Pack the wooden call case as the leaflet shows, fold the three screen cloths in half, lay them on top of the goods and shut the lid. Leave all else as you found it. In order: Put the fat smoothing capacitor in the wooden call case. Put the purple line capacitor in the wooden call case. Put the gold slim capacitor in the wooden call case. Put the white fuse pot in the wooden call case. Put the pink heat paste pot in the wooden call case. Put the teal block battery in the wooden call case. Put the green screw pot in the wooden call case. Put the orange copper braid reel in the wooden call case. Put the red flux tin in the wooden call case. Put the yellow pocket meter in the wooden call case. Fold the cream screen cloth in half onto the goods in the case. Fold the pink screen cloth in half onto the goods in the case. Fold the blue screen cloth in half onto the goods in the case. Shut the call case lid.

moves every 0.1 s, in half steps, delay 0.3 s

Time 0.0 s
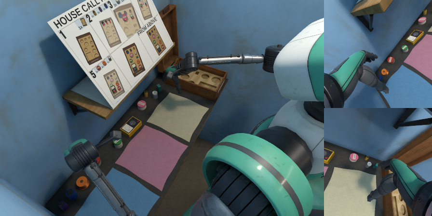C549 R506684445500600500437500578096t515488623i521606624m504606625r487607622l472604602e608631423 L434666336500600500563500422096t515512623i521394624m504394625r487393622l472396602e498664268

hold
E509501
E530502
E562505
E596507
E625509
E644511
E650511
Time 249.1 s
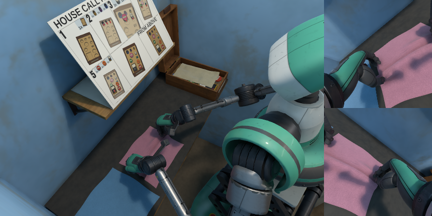C549 R494718396496600495415499552000t516546622i525551626m505549623r490544554l477543549e593683425 L469720354503600506586500448044t515483625i524424626m506424625r490460566l479461560e534679266

Ri501503501l500499501 Lt500502500i500498500m500498500
Rt500494501i502509502m501507501r500500502l501500502 Lt500504500i500496500m500496500
Rt500481501i503523503m501519501r500500504l501498503 L499498503
R500502500500502500500t500474501i502530501m501522500r500499504l501499506 L499498503500502500500
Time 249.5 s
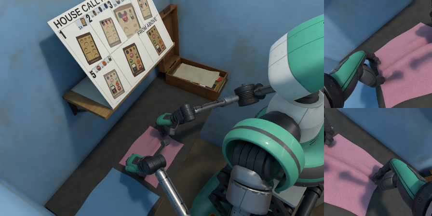C549 R494717396496600495415499552000t514541623i524548625m505553625r490542558l478541552e593683425 L469720354503600506586500448044t515483625i524424626m506424625r490460566l479461560e534679266

Rt500479500i501525499m500520499l500500504 L499500503
Ri498514497m500511500r500500502l500500503 L499500503
R501500502t501496500r500500502l500500502 L500500504
R501502502501500502500i498502499r500500502 L499498503
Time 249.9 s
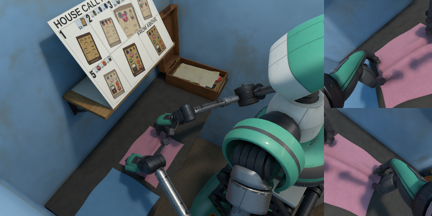C549 R494718396496600495415499553037t514520624i526571629m506572625r490541562l479539557e593683425 L469720354503600506585500448051t515486625i524420626m506420625r490460566l479461560e534679267

Rr500500502
R502502499 L500500500
R502504499r500499501 L500502500500502500500
R500506500r500499501 L500504500
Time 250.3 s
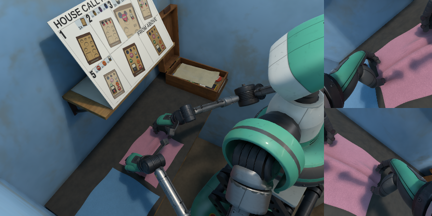C549 R494718397496600495415499553052t515513624i524580626m506580626r490541564l478539559e593684425 L469720355503600506585500447051t515486625i524420626m506420625r490460566l479461560e533679267

R500506500 L500504500
R500508500 L500506500
R500510500 L500506500
R500512500 L500506500
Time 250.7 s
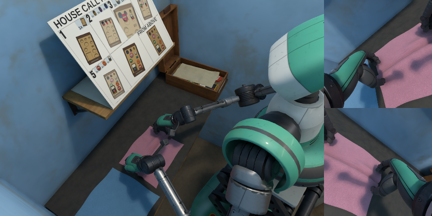C549 R494719397495600496415498553052t515513624i523580625m506580626r490540566l478539559e594684425 L469721355503600506585500447051t515486625i524420626m506420625r490460566l479461560e533679267

R500512500 L500506500
R500512500 L500508500
R500512500 L502508499
R500510500 L502508499
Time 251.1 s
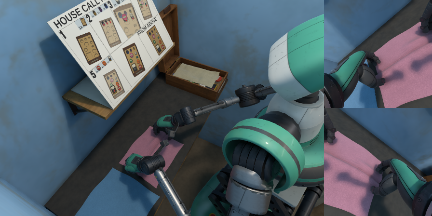C549 R494721396495600496415498553052t515513624i523580625m506580626r490540566l478539559e594684425 L469722355503600506585500447051t515486625i524420626m506420625r490460566l479461560e533680267

R502506499 L500506500
R502504499 L500506500
R500506500
R500506500 L500504500
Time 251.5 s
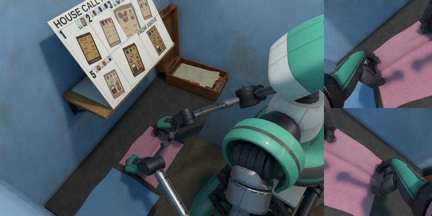C549 R494724397495600496415498553052t515513624i523580625m506580626r490540566l478539559e595685424 L469724355503600506585500447051t515486625i524420626m506420625r490460566l479461560e534680267

L500506500
R502506499m500501500 Lm500499500
Rt500500501 Lt501500500
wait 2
R500510500499502498500t500502500i500497500m500498500 L500508500t501497500i500503500m500502501
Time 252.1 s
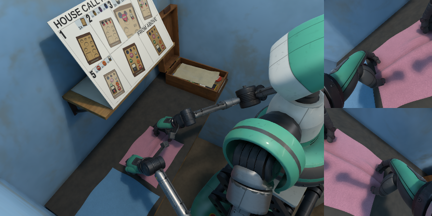C549 R494724396495600496415498553052t515514624i523580625m506581625r490540566l478539559e595685424 L469724355503600506585501447051t515486624i524420626m506420625r490460566l479461560e534680267

R498514501499502496500t500505500i500495500m500495500 L500510500t500495500i500505500m500504501
Ri500495500 Li500505500
Ri500495500m500499501 Li500506500m500505500
Ri500498500m500498500 Lt501499500i500501500m500501500
Rt501517497i500493499m500492499r500501498l501500498 Lt501488499i499505499m500506499r500499499l500500499
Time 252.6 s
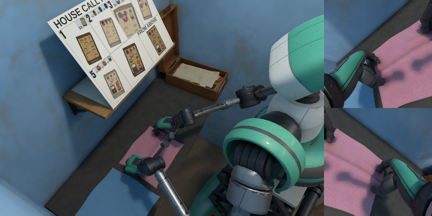C549 R494724396495600495415499553051t515514625i523579625m506581625r490540566l478539559e594685424 L469724355503600506585501447051t515487624i524421626m506420625r490460566l479461560e534680267

Rt502528494i499489498m500487498r500500497 Lt502477496i499509498m500511498r500500497l500500497
R501514502t503531492i499488497m500484497l501500497 Lt503468493i499513497m500515496l501500497
Rt502522493i499489497m500483496r500500497 L500510500t503470492i499511497m500514496r500500497
Rt501507499i500494499m500486498r500500497l500500498 Lt502481494i499509498m500511497r500500497l501499497
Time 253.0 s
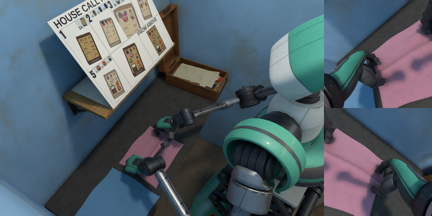C549 R494724396496600495415499553048t514514625i523574625m506580625r490540566l478539559e594685424 L469724355502600506585501447048t514487625i524427626m506421625r490460566l479461560e534680267

Rt499496503i500499501m500492500r500500497l500500498 Lt500498500i500504500m500506500
Rt499496503i500498501m499494501r500500497l500500498 Lm500505501r500500497l500500498
Rt499496502l500501498 Lt499503502i500503500r500500497l500500498
Rt499495503i500499501m500495501r500501497l500501498 Lt499505503i500502501m500502501l500500498
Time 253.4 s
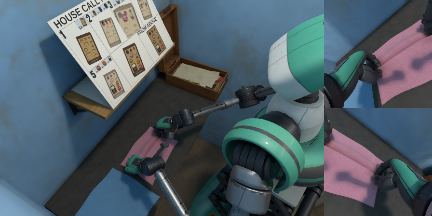C549 R494725397496600495415499553004t517545618i523559622m507568622r490540562l479539556e594685424 L468725355503600506585501447003t517456618i522441622m506434622r490460562l479461556e534680268

Rt499493503i501501501m500496501l500501498 Lt499506503m500501501r500499498l500499498
Rt499493503m500497501 Lt499507503i501499501
Rt499493502r499502500 Lt499507503i501499501m500500501r499498500l500499500
Rt499493502r499501502l500500501 Lt499508503m500500501r499499501l500499501
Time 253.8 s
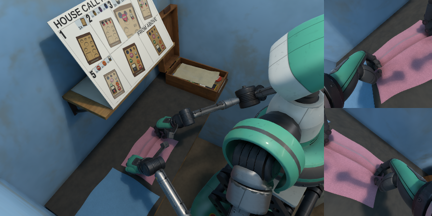C549 R494724397495600495415498553005t516542620i523558623m506567623r491540559l479540554e594685424 L469725355503600506585501447003t517458619i523442623m506437623r491460559l479461553e534680267

Ri500501501r500500503l500500503 Lt499508503r500499502l500500502
Rt500494502r500499503l501499503 Lm500500501r500500503l500501503
Rm500498501r500499503l501499503 Lr500501503
R503510497499500496500t500494502i500501500 L502504499t499508503r500501503l501501502
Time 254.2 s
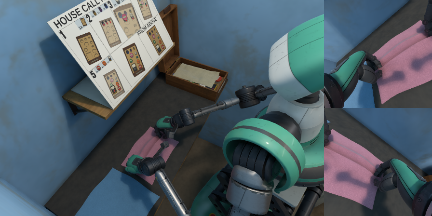C549 R494724397495600496415498553010t516538622i523559624m506567624r490542558l478541552e594685424 L469725355502600506585501447005t516460621i523442625m506438624r490458558l478459553e534680267

R501506497r500500502l500500502 L498498501r500501503l501500502
R501504497498500494500r500500502 L496496501
R502504499499500496500 Ll500500502
Rl500500501 Lt499505501i500494501m500499501r500500502
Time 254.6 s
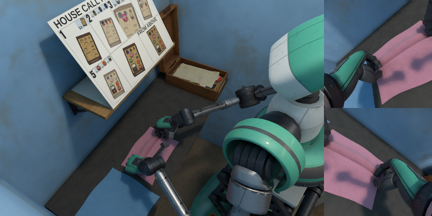C549 R494724397496600495415499553013t516536623i523560625m506567625r490541562l479540556e594685424 L469724355503600506585501447006t516461622i524442625m506438624r490459561l478460556e534680267

Rm500498500r500500501 Lt499511500i500489500m500493500r500500502l500500502
Lt499515500i500488500m500491500r500500502
Lt500513500l500500501
Lt500504500
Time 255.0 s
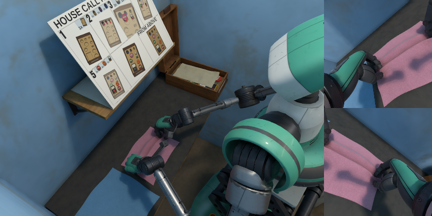C549 R494724397497600495415500553017t515532624i524561625m506566625r490541564l479540557e594685424 L468724355503600506585500447012t516467624i524442625m506437625r490460564l479460558e533680268

R500500500500500500500 Lt500499500
Lt500497500
hold
Ri500499500
